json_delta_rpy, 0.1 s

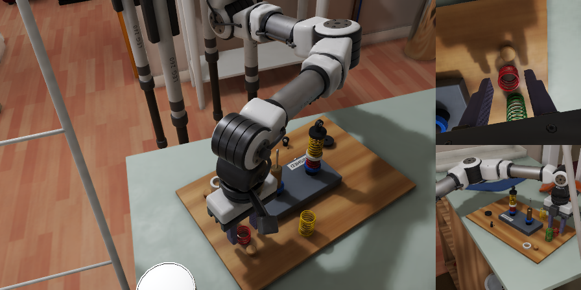R 729 -332 44, -1 -1 -100, 3 -100 1, 41. Base. Camera 1026 -535 624, -61 35 -71, 56 83 -8

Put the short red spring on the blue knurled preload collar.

{"arm": {"position": {"x": -0.2, "y": -0.1, "z": -0.6}}}
